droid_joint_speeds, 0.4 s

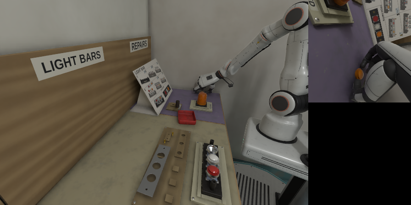R joints 40 7 130 72 33 -164, 533 -263 3, 29 -41 -87, 81 58 -1, 24, tips 24 35 155, 23 99 157, 9 62 105, -14 57 94, -30 55 85. Torso joints 380. Base. Camera 239 851 471, 50 -74 -45, -83 -56 0

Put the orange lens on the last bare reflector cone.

[0.00, 0.00, 0.00, 0.00, 0.00, 0.00, 0.89, 0.000, 0.008, 0.000, 0.003, -0.012, 0.000, 0.000, 0.000, 0.000, 0.000, 0.000, 0.000, 0.000, 0.000, 0.000, 0.000, 0.000, 0.000, 0.000]
